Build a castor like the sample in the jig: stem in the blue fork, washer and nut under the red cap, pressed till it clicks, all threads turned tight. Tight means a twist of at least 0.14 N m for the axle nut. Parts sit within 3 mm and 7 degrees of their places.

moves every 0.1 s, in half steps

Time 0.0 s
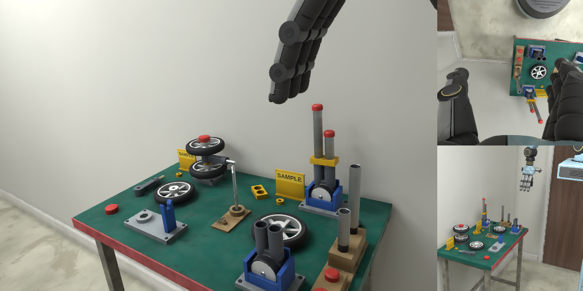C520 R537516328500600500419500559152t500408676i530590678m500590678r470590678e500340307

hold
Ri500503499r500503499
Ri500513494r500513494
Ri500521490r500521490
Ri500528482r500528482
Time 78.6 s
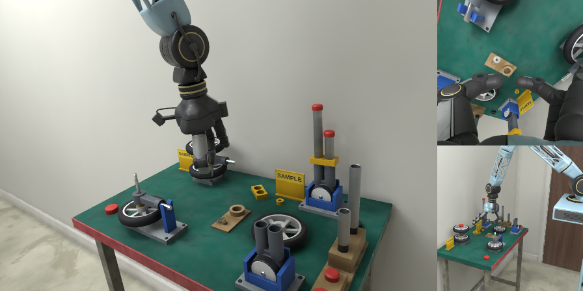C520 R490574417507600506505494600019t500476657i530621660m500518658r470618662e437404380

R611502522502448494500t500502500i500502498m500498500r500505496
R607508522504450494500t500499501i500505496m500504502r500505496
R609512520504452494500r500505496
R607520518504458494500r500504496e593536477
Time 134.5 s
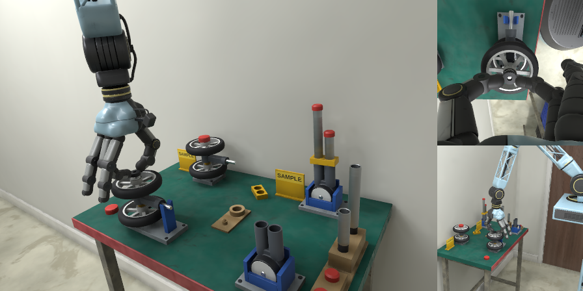C520 R443572415500600500430500428018t500478658i530599674m500519660r470602673e448397369

R502502500500610500500r500496502
R500502500500612500500
R502502498498612500500
R502502500498610500500i500499500r500498501
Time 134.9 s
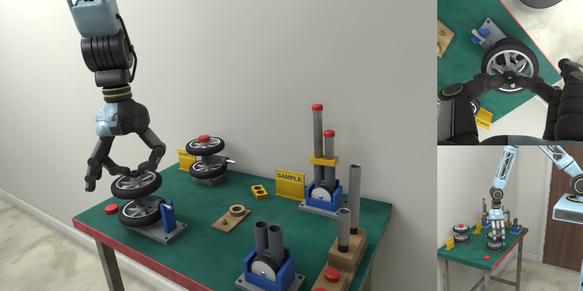C520 R443572415500600500400500492018t500478658i530596676m500519660r470598675e439396372

R500502500500610500500e449498514
R500502498500610500500
R500502498500610500500
R500502498500610500500
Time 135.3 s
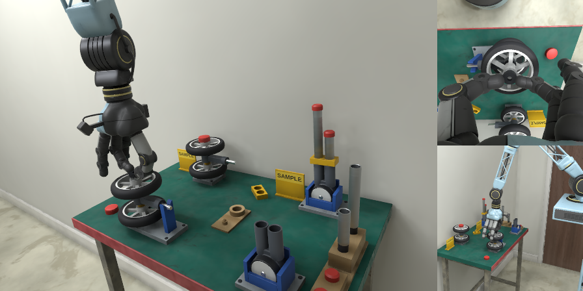C520 R443572415500600500425500566018t500478658i530595676m500519660r470597676e429395375

R500502498500610500500
R500502498500610500500
R500502498500610500500e447506514
R500502498500612500500
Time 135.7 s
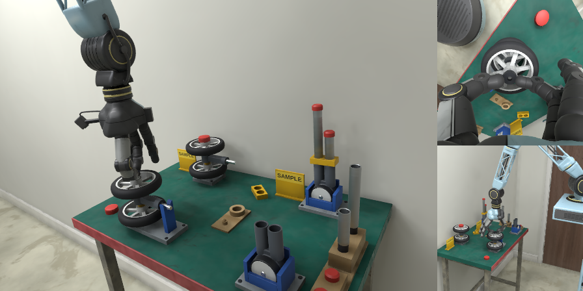C520 R443572415500600500507500600018t500478658i530595676m500519660r470597676e420396378

R500502500500612500500
R500502500500610500500
R500502500500610500500e441514516
R500502498500610500500
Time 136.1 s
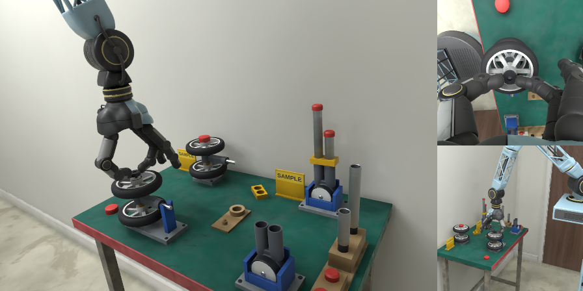C520 R443572415500600500570500571018t500478658i530595676m500519660r470597676e408398381

R500502500500608500500e437520516
R502502500502606500500
R502502500502604500500t500506497m500490496
R500502498500600500500t500501500m500498500e438526512
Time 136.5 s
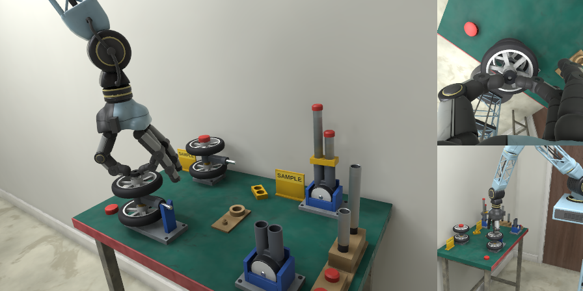C520 R443572415500600501600501490018t500478658i530595676m500519660r470597676e397402383

R500502498500592500500t500499500m500501500
R500502500500558498500
Rt500499500m500501500
Rt500498500m500501500
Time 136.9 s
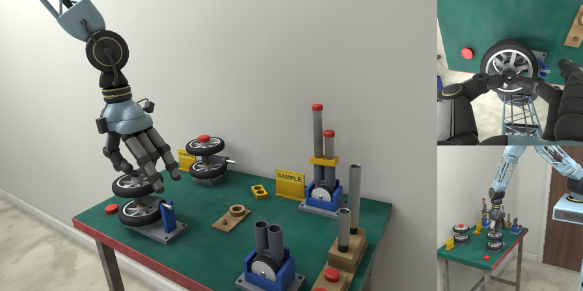C520 R443572415500600501586500448020t500477658i530595676m500520660r470597676e389405385

Rt500495500m500504500
Rt500494500m500505499
Rm500504500
R500500500500488500500t500498500m500502500
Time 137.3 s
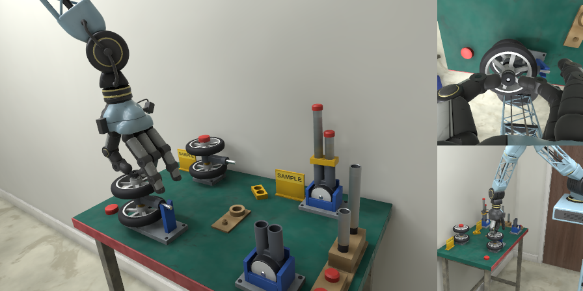C520 R443573415501600501586500449029t500472657i530595676m500524660r470597676e389405385

R500500500498454500500t500501500i500512494r500511494
R500500498498420500500i500520489r500517490
R500498500500402500500i500520488r500520487
R500498498500396500500i500518488r500517487e556478490
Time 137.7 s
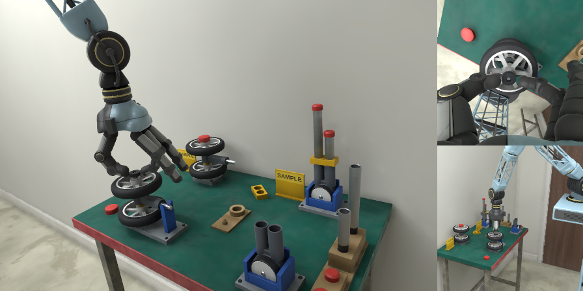C520 R443573415501600500600499496029t500472657i530611667m500525660r470611668e397402383

R500498500500392500500i500512491r500512490
R500500500498390500500i500508493r500508494
R502500500498390500500
R500500500500390502500i500503497r500502498
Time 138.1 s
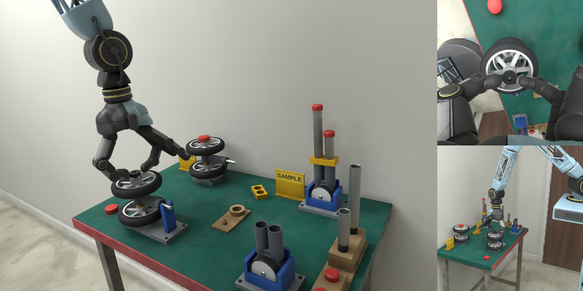C520 R443572415500600500573500569029t500472657i530620661m500525660r470624657e409398381

R500500500500390502500i500503497
R502500500500390500500i500503497e548492488
R500500500500390500500i500503497
R498500500500390500500i500503497
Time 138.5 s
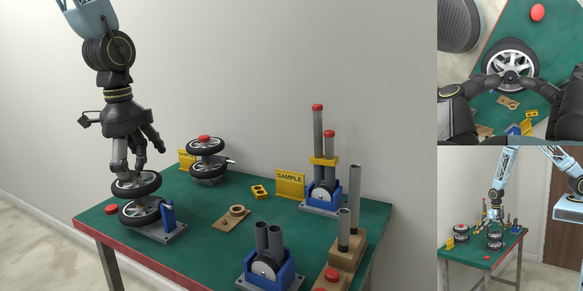C520 R443573415500600500500500600029t500472657i530619662m500525660r470624657e420396378

R502498500500390500500i500506494
R500498500500390500500
R498500500500390500500
R500502498500390500500
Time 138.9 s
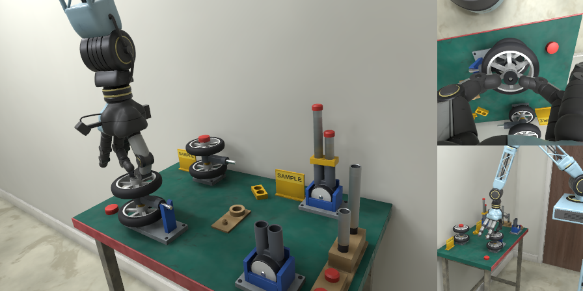C520 R443572415500600500427500569029t500472657i530619662m500525660r470624657e430396375

R502500498500390500500
R500500500500390500500e536502489
R498500500500392500500
R498500500500390500500i500503497
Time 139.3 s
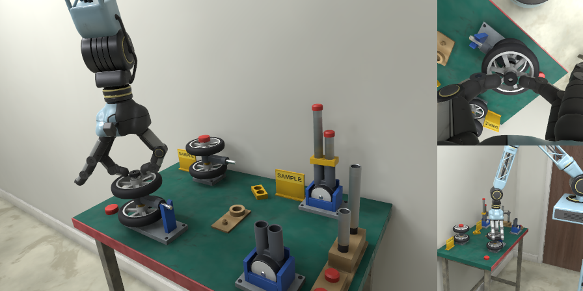C520 R443573415500600500400500495029t500472657i530619662m500525660r470624657e438396373

R500500500500390500500
R500500500500390500500
R498500500500390500500i500503497
R500500500500390500500
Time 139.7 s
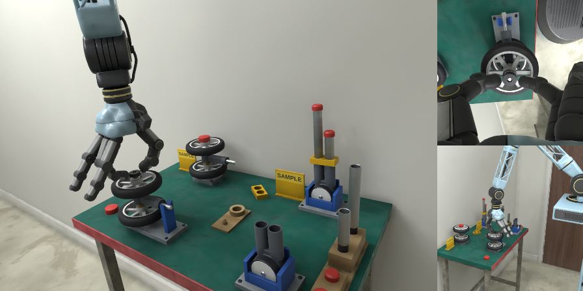C520 R443573415500600499428500431029t500472657i530617664m500525660r470624657e449397369

R500500498502390500500e549510484
R500500498502394500500i500506495
R498500500500428500500i500506495
R502500500500470500500
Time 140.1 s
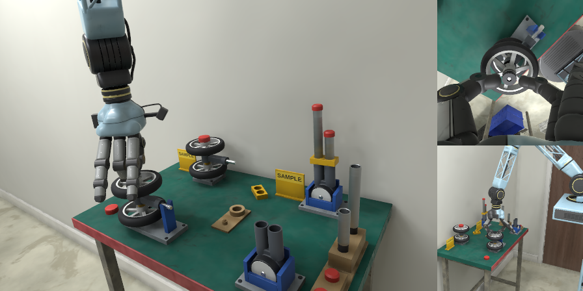C520 R443572415501600500501500400029t500472657i530617663m500525660r470624657e459400366

Ri500505496
Ri500505496
Rt500501500i500506494m500499500
Rt500504500m500495500
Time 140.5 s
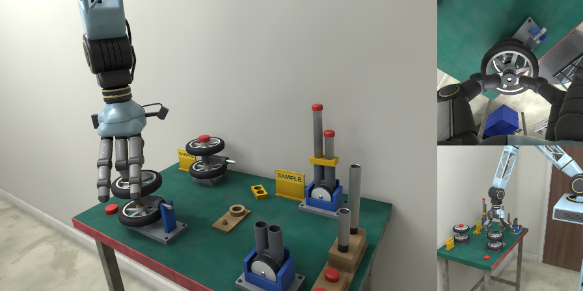C520 R443573415500600500503500400029t500473657i530621660m500525660r470624657e459400366

Rt500508500
Rt500510500m500495500
Rt500503500m500495500
Rt500499499i500505496m500495497r500499501
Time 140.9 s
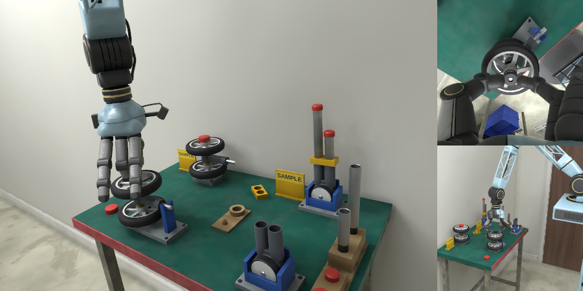C520 R443572415500600500503500400020t500478658i530619662m500522661r470624657e459400366

Rt500501497i500501499m500488494r500497503
Rt500506495i500497502m500484491r500494505
Rt500508496i500493506m500486493r500492506
Ri500493505m500488495r500492506
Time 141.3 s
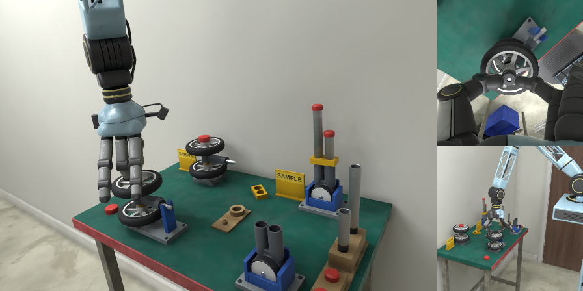C520 R443573415500600500503500400018t500476657i530616665m500518659r470621660e459400366

Rr500492506
Ri500498502r500492505
R500500500500502500500i500495503r500492505
R500500500500536500500r500492505
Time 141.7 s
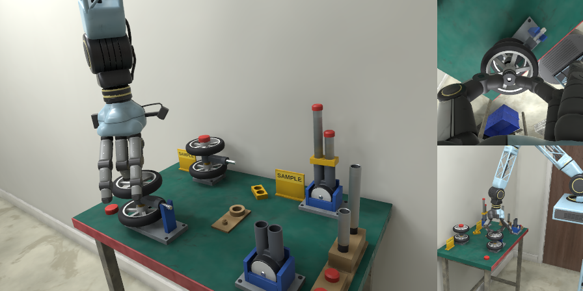C520 R443572415500600500503500400018t500477657i530611668m500518659r470610667e459400366

R500500500500580500500t500509496i500499501m500487494
R500500500500606500500r500495503
R500500500500612500500r500494503e443488520
R502502500498612500500
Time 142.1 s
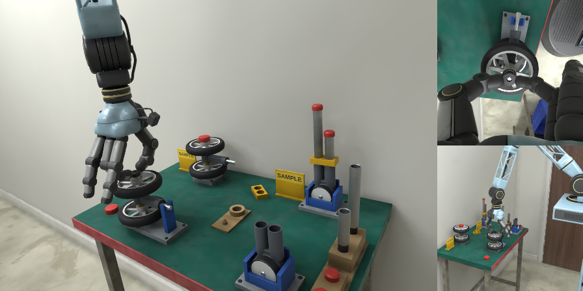C520 R443572415500600500448500415018t500477657i530606671m500518660r470604671e450397369

R500502500498610500500r500496503
R502500500500610500500e449494514
R502502500500610500500r500497502
R502502500500610500500
